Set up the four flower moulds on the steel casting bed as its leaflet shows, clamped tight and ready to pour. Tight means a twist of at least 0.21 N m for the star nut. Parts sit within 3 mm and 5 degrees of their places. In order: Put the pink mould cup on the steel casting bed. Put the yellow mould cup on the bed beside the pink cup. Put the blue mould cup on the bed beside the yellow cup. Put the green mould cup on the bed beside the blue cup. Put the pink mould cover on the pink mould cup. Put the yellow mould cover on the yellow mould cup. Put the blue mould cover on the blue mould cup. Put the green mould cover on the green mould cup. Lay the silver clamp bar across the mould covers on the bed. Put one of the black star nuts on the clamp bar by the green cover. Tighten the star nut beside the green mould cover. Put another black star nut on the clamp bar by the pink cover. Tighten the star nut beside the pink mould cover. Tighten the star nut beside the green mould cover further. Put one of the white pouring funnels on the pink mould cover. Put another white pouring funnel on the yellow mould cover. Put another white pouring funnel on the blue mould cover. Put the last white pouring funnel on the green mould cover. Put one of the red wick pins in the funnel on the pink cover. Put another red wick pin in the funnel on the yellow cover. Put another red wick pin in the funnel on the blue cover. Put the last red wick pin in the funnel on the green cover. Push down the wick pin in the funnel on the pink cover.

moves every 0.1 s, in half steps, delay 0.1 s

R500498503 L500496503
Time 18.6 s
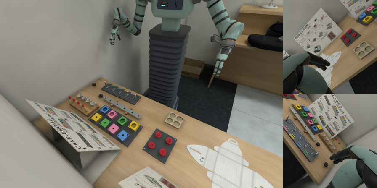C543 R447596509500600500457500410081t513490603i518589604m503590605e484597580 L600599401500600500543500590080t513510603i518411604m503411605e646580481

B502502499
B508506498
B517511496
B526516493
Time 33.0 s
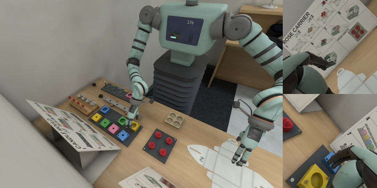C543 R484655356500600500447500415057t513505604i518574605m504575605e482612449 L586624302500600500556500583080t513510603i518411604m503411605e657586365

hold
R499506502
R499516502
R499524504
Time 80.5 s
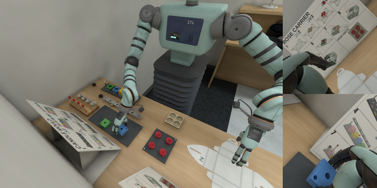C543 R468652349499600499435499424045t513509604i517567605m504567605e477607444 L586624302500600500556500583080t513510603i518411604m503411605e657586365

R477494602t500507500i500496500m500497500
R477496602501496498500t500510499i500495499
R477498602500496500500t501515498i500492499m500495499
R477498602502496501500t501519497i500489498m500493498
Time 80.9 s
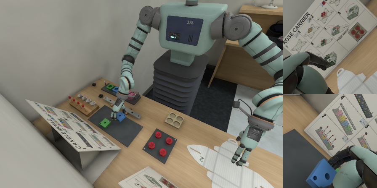C543 R463651370500600499437499422046t513509605i518567605m503567605e472612466 L586624302500600500556500583080t513510603i518411604m503411605e657586365

R477498602503496499500t501519497i500488498e474492599
R475498601503494499500t501518498
R477498602t501517498i500490499m500494499
R475500604501496498500t501516498
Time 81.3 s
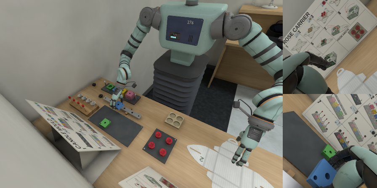C543 R458650392499600500440500420045t513509605i518566605m503567605e467610488 L586624302500600500556500583080t513510603i518411604m503411605e657586365

R477498602501496498500t501515498i499491499m500495499
R477498602500496500500t501514498
R477498602500496500500i500492499
R478498601500496500500
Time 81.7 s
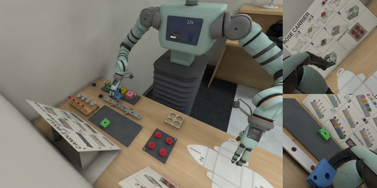C543 R452650414500600500443500418045t513509604i517567605m503567605e465600511 L586624302500600500556500583080t513510603i518411604m503411605e657586365

R477498598501496498500
R479498587501496498500
R483502571502496501500t500513499
R491510545
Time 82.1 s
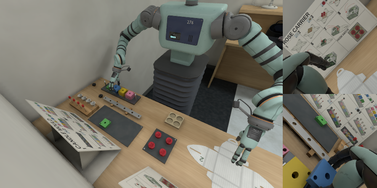C543 R448651434500600500445500416045t513509604i518567605m503567605e465587526 L586624302500600500556500583080t513510603i518411604m503411605e657586365

R495516521
R500512507t501514499i499492499
hold
Rt501515498i499491499
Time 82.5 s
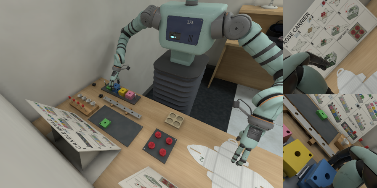C543 R447653438500600500446500416045t513509604i518567605m503567605e466586528 L586624302500600500556500583080t513510603i518411604m503411605e657586365

Rt501516498i500491499
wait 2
R500498500t501515498
R501498498
R501496498
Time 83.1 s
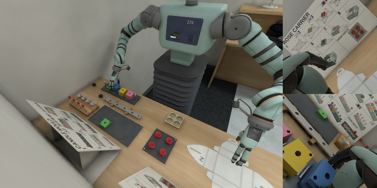C543 R447654438500600501446500416045t513509604i518567605m503567605e466587528 L586624302500600500556500583080t513510603i518411604m503411605e657586365

R500496500
Rt500514499
hold
R500500500
R500506500498498499500
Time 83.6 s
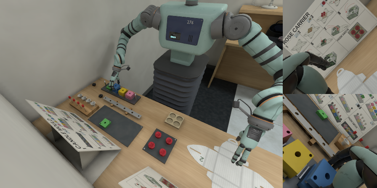C543 R447654438500600501446500416045t513509605i518567605m503567605e466587527 L586624302500600500556500583080t513510603i518411604m503411605e657586365

R502510501t501516498
R501510503
R499510502
R500510500
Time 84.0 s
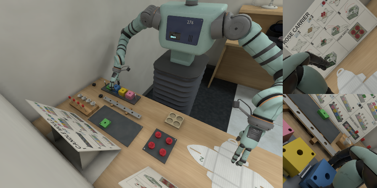C543 R447656438500600500446500416045t513509605i518567605m503567605e467588527 L586624302500600500556500583080t513510603i518411604m503411605e657586365

R502506501
R502502501
hold
hold
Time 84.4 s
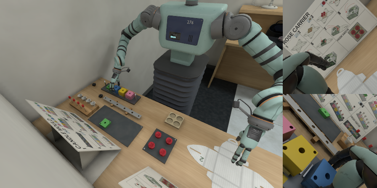C543 R447658438500600500446500416047t513508605i518567605m503567605e467589527 L586624302500600500556500583080t513510603i518411604m503411605e657586365

Rt500508500i500495500m500497500
Rt500499500i500499500m500499500
Ri500501500m500501500
Rt500499500i500502500m500502500
Rt500499500i500502500m500503500
Rt500498500i500503500m500503500
Rt500496500i500506500m500505500
Rt500497500i500505500
hold
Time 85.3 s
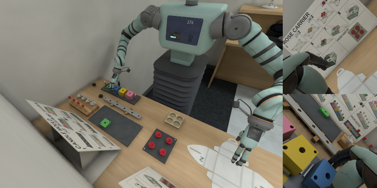C543 R447658438500600500446500416057t513504605i518574605m503573605e467589527 L586624302500600500556500583080t513510603i518411604m503411605e657586365

hold
R502490501
R502478501e489482505
R499460494
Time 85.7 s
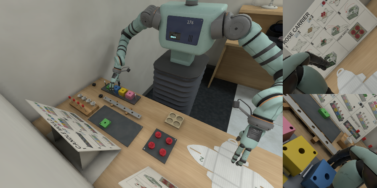C543 R447656438500600500446500416058t513504605i518574605m503574605e466587527 L586624302500600500556500583080t513510603i518411604m503411605e657586365

R499444480
R497452454
R493476425
R491498402
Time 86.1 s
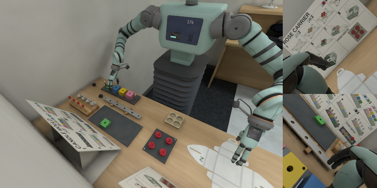C543 R446648428500600500446500416058t513504605i518574605m503574605e461588520 L586624302500600500556500583080t513510603i518411604m503411605e657586365

R490508394500502500500
R491512392
R491512392499502502500
R492512393
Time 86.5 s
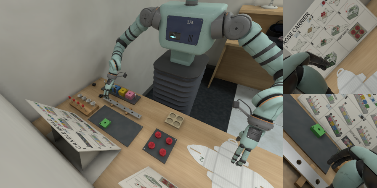C543 R444651404500600500445500416058t513504605i518574605m503574605e458600498 L585624302501600500556499583080t513510603i518411604m503411605e657586365

R492512393
R492512393497502501500
R491514395
R491514400499502502500
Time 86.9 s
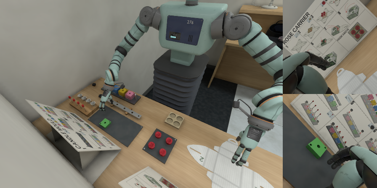C543 R442654380500600500444500417058t513504605i518574605m503574605e460604474 L586624302500600500556500583080t513510603i518411604m503411605e657586365

R492512405
R494508423
R495504451
R497500476
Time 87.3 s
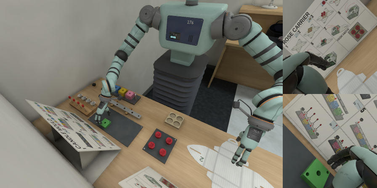C543 R440657363500600501444500417058t513504605i518574605m503574605e463602456 L586624301500600500556500583080t513510603i518411604m503411605e657586365

hold
R499500502
hold
hold
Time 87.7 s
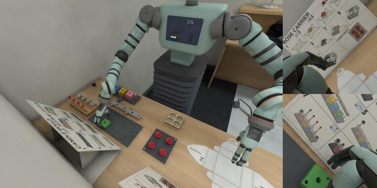C543 R440657362500600500444500417058t513504605i518574605m503574605e463602454 L586624302500600500556500583080t513510603i518411604m503411605e657586365

R501504503
R501510503
R499520504
R499526504
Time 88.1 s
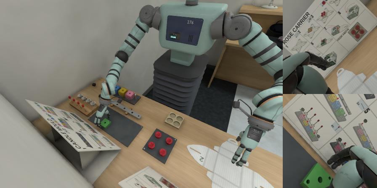C543 R440660362500600500444500417058t513504605i518574605m503574605e464603454 L586624302500600500556500583080t513510603i518411604m503411605e657586365

R501522503
R501514503
R499506502
hold
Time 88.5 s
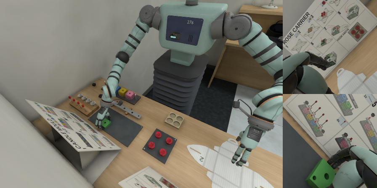C543 R440664362500600500444500417058t513504605i518574605m503574605e465603453 L586624302500600500556500583080t513510603i518411604m503411605e657586365

hold
Rt500502500i500498500m501497500
Rt500504500i500495500m501495500
Rt500504500m500495500
R501498503t500504500i500495500m500495500
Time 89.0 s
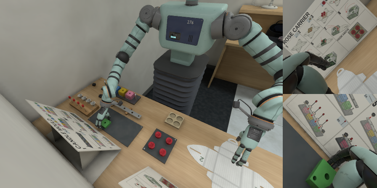C543 R440664362500600500444500417051t513506605i518570605m504570605e465603453 L586624302500600500556500583080t513510603i518411604m503411605e657586365

Rt500504500i500496500
Rt500504500
Rt500506500i500496500
Rt501519498i500488499m500494499
Rt502531493i499481496m500489497
Rt502533492i499479495m500488497
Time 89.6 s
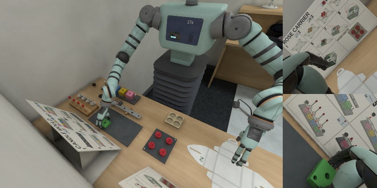C543 R440664362500600500444500417045t513510605i518567606m503567605e465603453 L586624302500600500556500583080t513510603i518411604m503411605e657586365

R501494503t502531492m500487497
R501484503t502526495i500483497m500489498
R499470504t501519497i500487498m500492499
R499450516t501514498i500490499m500494499
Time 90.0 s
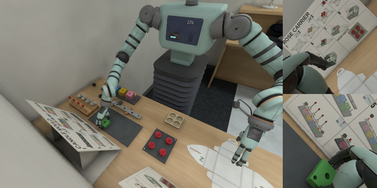C543 R440661362500600500444500417044t513510605i517566605m503567605e464603454 L586624302500600500556500583080t513510603i518411604m503411605e657586365

R498438532t500511499i500493499m501495499e471492539
R493452563t500508499i500495499m501496499
R493474592501500498500t500507499i500496499m500497499
R492488605t500508499i500495499m500496499
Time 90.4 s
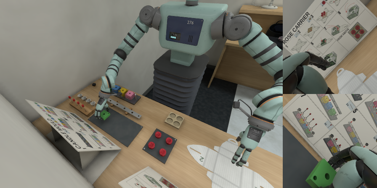C543 R439652375500600500444499417046t513508604i518567605m504567605e459603469 L586624302500600500556500583080t513510603i518411604m503411605e657586365

R490494611501498498500t501513499i500493499m500495499
R491496613t501519498i500489499m500493499
R491496610t501520498
R491498610
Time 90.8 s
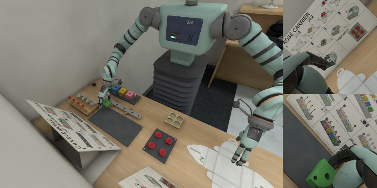C543 R437651398500600500444500417045t513509604i518566605m503567605e457600492 L586624302500600500556500583080t513510603i518411604m503411605e657586365

R491498613t501517498
R491496613500498500500t501515498i499490499m500494499
R491496610t501513499i500492499
R491498610t500512499
